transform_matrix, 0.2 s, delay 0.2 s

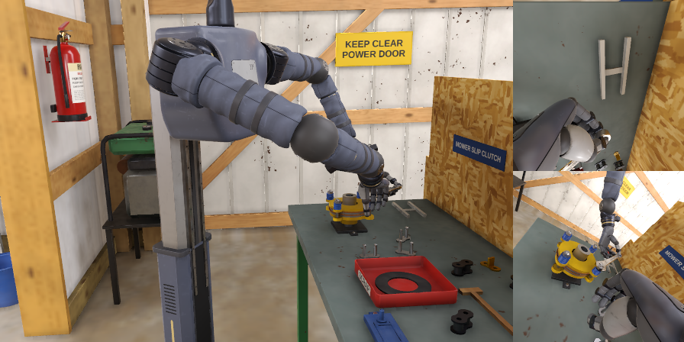R 380 232 127, -3 20 -98, -10 97 21, 17, tips 15 31 125, 21 63 126, 4 63 125, -12 63 122, -28 65 110. L 407 542 115, 90 -42 -7, 4 -9 100, 0, tips 18 -41 123, 20 -51 124, 2 -55 126, -13 -52 123, -27 -76 110. Base. Camera 658 -1007 553, -44 86 -24, 89 45 -3
right matrix: -0.995 -0.097 -0.029 0.380 -0.101 0.974 0.204 0.232 0.008 0.206 -0.978 0.127; gripper: 0.017; thumb: 0.015 0.031 0.125; index: 0.021 0.063 0.126; middle: 0.004 0.063 0.125; ring: -0.012 0.063 0.122; little: -0.028 0.065 0.110
left matrix: 0.427 0.039 0.904 0.407 0.902 -0.087 -0.422 0.542 0.062 0.995 -0.072 0.115; gripper: 0.000; thumb: 0.018 -0.041 0.123; index: 0.020 -0.051 0.124; middle: 0.002 -0.055 0.126; ring: -0.013 -0.052 0.123; little: -0.027 -0.076 0.110
base: 0.000 0.000 0.000

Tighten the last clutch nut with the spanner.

right matrix: -0.995 -0.097 -0.029 0.380 -0.101 0.973 0.205 0.231 0.008 0.207 -0.978 0.127; thumb: 0.015 0.031 0.124; ring: -0.012 0.064 0.121
left matrix: 0.662 0.021 0.749 0.454 0.747 -0.097 -0.658 0.519 0.059 0.995 -0.080 0.116; thumb: 0.019 -0.068 0.110; index: 0.020 -0.039 0.119; middle: 0.004 -0.044 0.120; ring: -0.012 -0.045 0.120
